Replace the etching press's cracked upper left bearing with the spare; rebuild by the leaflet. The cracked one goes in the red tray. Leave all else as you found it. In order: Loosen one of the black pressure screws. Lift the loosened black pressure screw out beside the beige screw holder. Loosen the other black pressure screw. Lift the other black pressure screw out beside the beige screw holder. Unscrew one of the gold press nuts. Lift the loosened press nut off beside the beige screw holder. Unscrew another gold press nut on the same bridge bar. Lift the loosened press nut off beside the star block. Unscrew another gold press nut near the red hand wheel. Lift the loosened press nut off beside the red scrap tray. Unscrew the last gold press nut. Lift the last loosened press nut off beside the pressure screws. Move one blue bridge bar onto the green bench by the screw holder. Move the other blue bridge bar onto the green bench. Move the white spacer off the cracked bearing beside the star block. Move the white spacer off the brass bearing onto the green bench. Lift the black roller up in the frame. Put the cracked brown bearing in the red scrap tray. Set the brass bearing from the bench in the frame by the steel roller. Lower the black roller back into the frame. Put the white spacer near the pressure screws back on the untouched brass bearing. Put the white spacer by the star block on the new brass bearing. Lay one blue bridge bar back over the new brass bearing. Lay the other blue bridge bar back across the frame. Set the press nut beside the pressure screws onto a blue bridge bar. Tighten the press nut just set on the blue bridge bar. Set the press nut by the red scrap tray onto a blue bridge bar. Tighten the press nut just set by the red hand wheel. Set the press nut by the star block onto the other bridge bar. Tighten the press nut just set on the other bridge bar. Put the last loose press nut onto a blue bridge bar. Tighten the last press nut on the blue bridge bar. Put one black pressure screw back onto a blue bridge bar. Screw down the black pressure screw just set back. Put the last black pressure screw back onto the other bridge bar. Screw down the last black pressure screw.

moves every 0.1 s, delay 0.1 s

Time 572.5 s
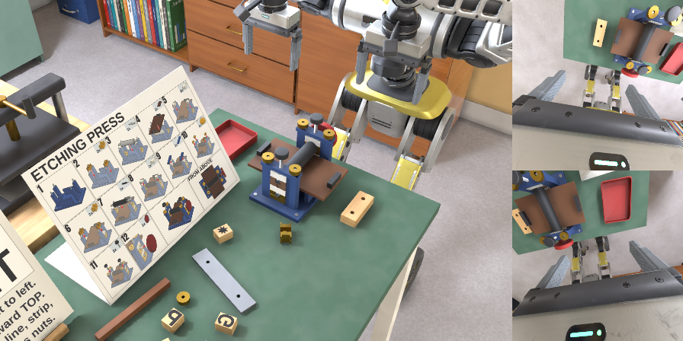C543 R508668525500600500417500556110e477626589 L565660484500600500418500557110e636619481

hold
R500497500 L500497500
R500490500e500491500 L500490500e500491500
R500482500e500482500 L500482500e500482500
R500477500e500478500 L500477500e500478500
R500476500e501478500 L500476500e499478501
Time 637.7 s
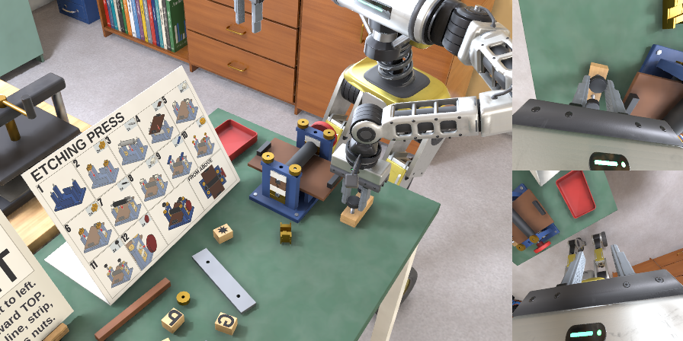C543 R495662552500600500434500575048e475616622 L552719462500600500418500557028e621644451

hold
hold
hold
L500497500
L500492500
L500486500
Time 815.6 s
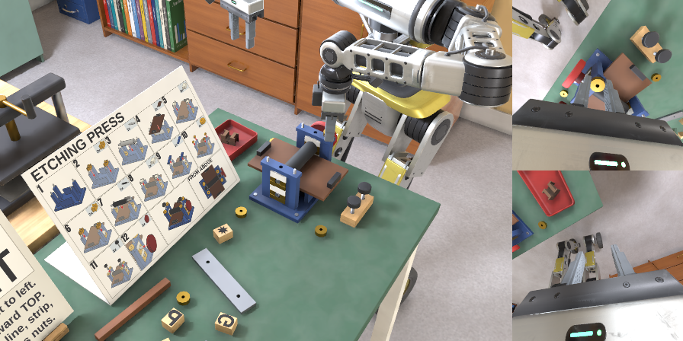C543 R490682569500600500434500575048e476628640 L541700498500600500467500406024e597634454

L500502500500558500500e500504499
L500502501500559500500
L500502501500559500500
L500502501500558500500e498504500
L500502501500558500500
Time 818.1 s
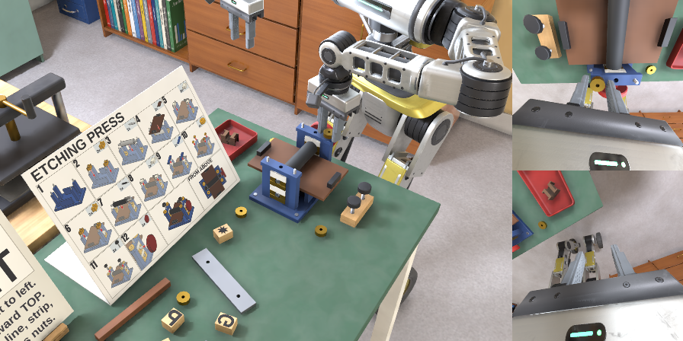C543 R490682569500600500434500575048e476628640 L541700498500600500419500559032e597638454

L500500500500441500500e500494501
L500500500500441500500
L500500500500440500500
L500500500500440500500e502495500
L500500500500441501500
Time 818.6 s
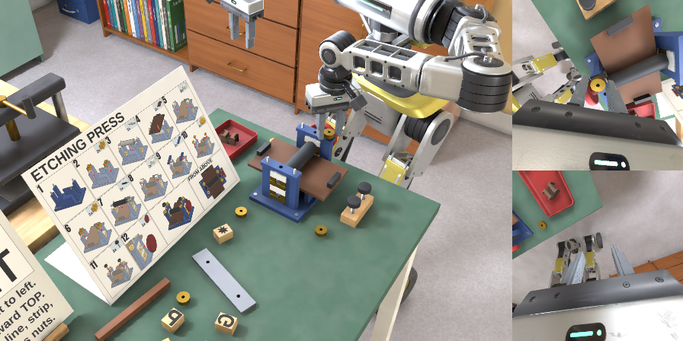C543 R490682569500600500434500575048e476628640 L541700498500600500412501452032e597635454

L500500500500441500500
L500500499500440500500e501494501
L500500500500440500500
L500500501500441500500
L500500500500441500500
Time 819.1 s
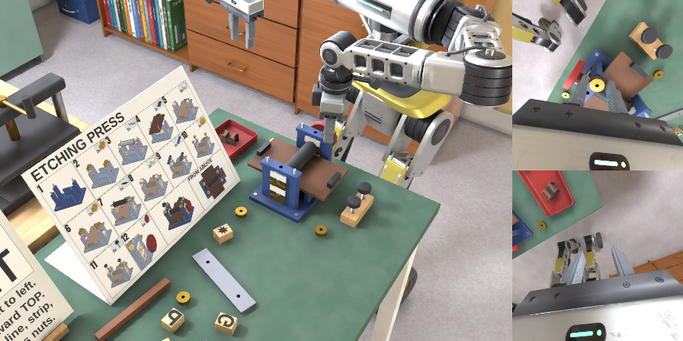C543 R490682569500600500434500575048e476628640 L541700498500600500504500400032e597633455

L500500500500440500500e500491502
L500500500500440500500
L500500500500441500500
L500500500500441500500
L500500500500440500500e498493503
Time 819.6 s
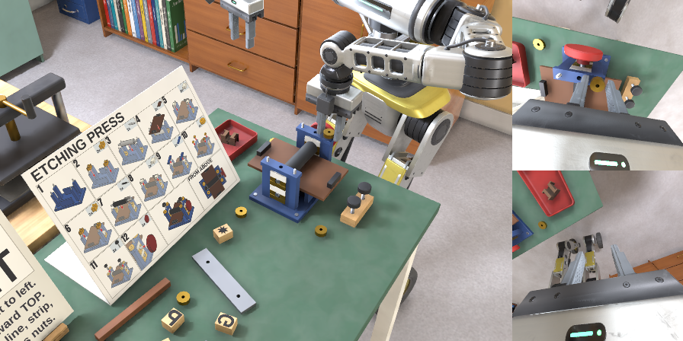C543 R490682569500600500434500575048e476628640 L541700498500600500595500470032e597630455

L500500500500448500468
L500500500500490500500
L500500500500534499500
L500500500500555499500e500505498
L500500500500559500500
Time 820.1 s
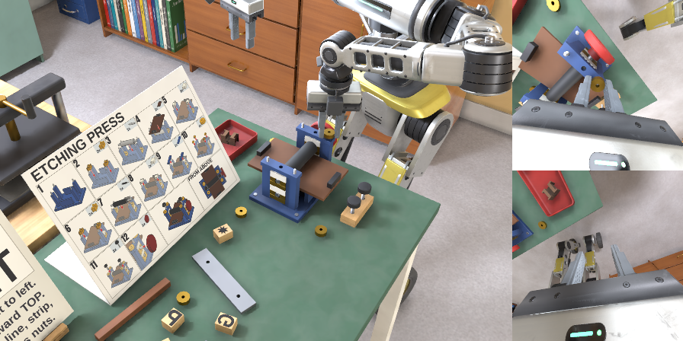C543 R490682569500600500434500575048e476628640 L541700498500600500597500477024e597629456

L500500500500560500500
L500500500500560500500e501505498
L500500500500559500500
L500500500500559500500
L500500500500559500500e500506499
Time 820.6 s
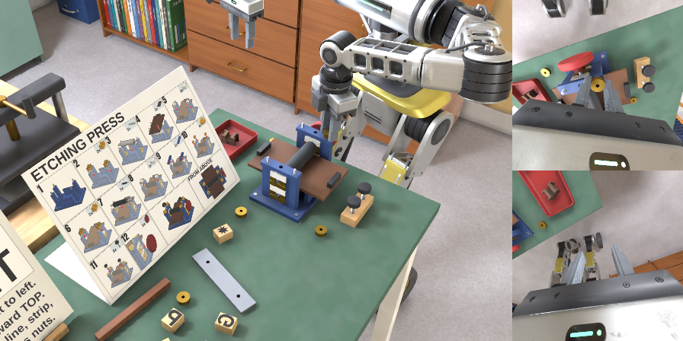C543 R490682569500600500434500575048e476628640 L541700498500600500522500403024e597633454

L500500500500559500500
L500500500500560500500e501503499
L500500500500560500500
L500500500500559500500
L500500500500559500500
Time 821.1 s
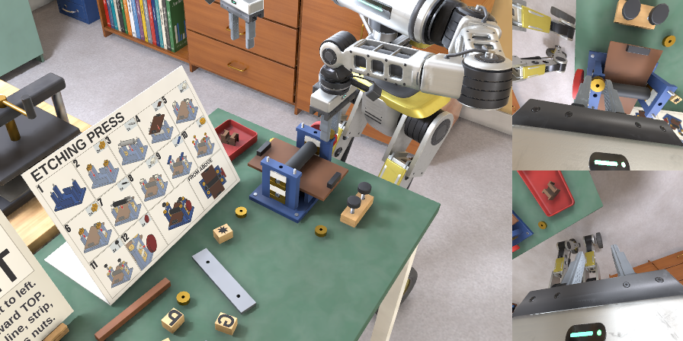C543 R490682569500600500434500575048e476628640 L541700498500600500422500437024e597636454

L500500500500559500500e499503500
L500500500500559500500
L500500500500559500500
L500500500500560500500e499503500
L500500500500560500500
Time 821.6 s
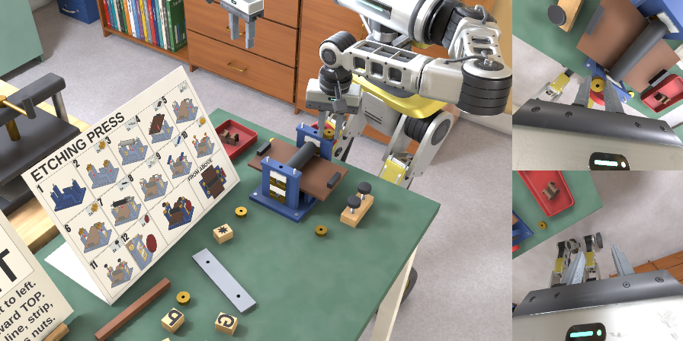C543 R490682569500600500434500575048e476628640 L541700498500600500409500542024e597638454

L500500500500559500500
L501500500500559500500e501503499
L501500500500559500500
L501500500500559500500
L501500500500555500500e500501500
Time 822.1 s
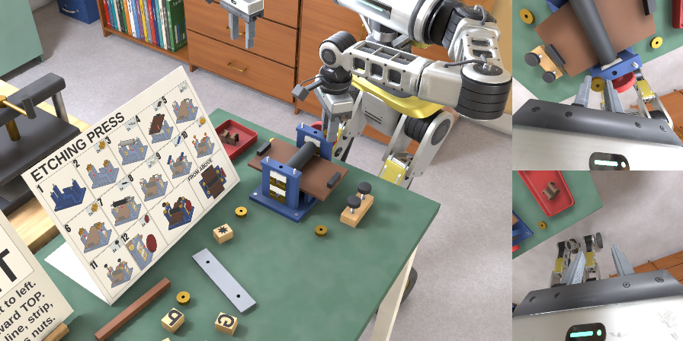C543 R490682569500600500434500575048e476628640 L540700498500600500497500600024e597640453

L501500500500535500500
L501500500500513500500
hold
hold
L501500500500475500510
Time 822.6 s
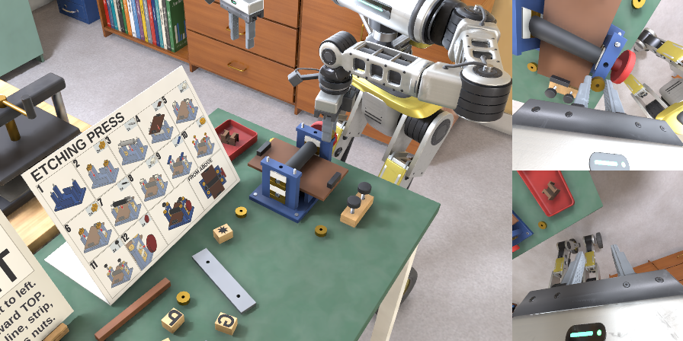C543 R490682569500600500434500575048e476628640 L540700498500600500539500592024e597640453

L501500500500450500509
L500500500500440500500
L499500500500440500500e499495501
L500500500500440500500
L500500500500440500500
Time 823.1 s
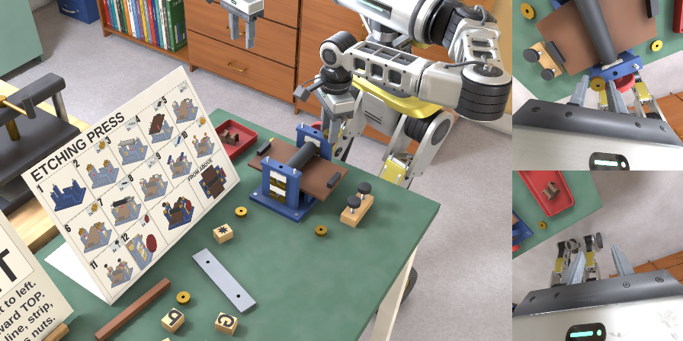C543 R490682569500600500434500575048e476628640 L541700498500600500450500587033e597638453

L500500500500440500500e500494501
L500500500500441500500
L500500500501441500500
L500500500501440500500
L500500500500440500500e500494501
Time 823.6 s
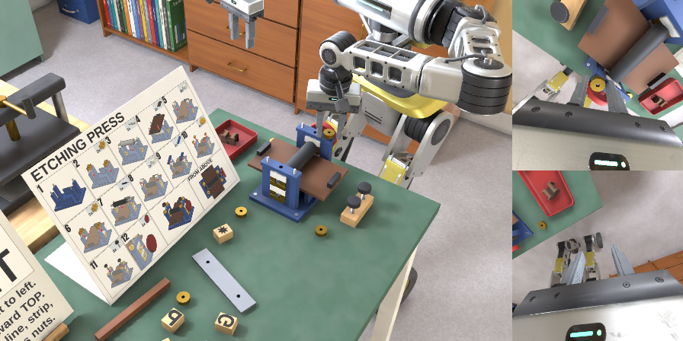C543 R490682569500600500434500575048e476628640 L541700498500600500400500493033e597637454

L500500500500441500500
L500500500500441500500
L500500500500440500500e500495501
L500500500500440500500
L500500500500441500500
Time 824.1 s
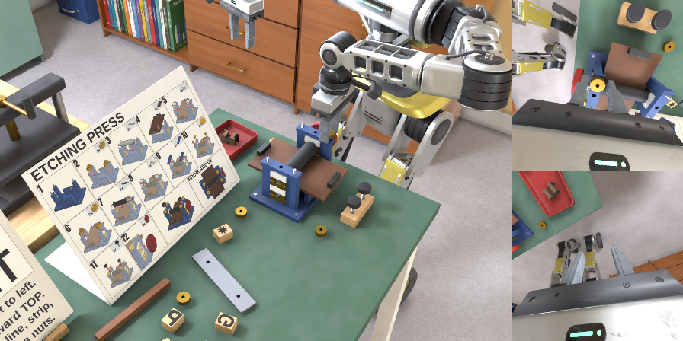C543 R490682569500600500434500575048e476628640 L541701498500600500474500403033e597634454

L500500500500441500500e499493502
L500500500500440500500
L500500500500440500500
L500500501500441500500
L500500500500441500500e499492503
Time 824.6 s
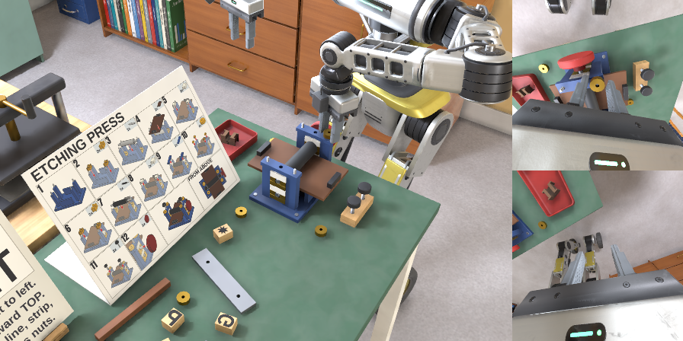C543 R490682569500600500434500575048e476628640 L541701498500600500568500426033e597631455

L500500500500440500500
L500499500500440500500
L500500500500449500467
L500500500500490500500
L500500500500534500500e500502499
